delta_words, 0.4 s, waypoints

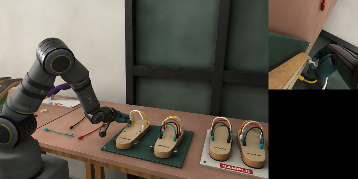R -13 402 945, 90 40 17, -19 1 98, 0, tips 14 30 90, 15 47 92, 5 38 53. Base. Camera 454, 0 26 97, 100 1 0

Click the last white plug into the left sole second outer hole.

R right 1 down 11 near 3 tipaway 0t506526481i507476477m500500500 B500500500
